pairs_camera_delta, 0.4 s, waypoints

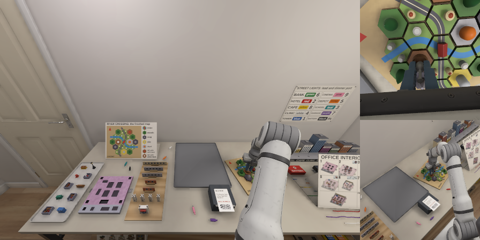R 481 342 842, 0 87 50, 96 15 -26, 13. Base. Camera 770, 0 -87 -50

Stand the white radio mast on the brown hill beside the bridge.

position x=+0 y=+0 z=+0 grip=+15 | base forward=+0 left=+0 turn_left=+0.0
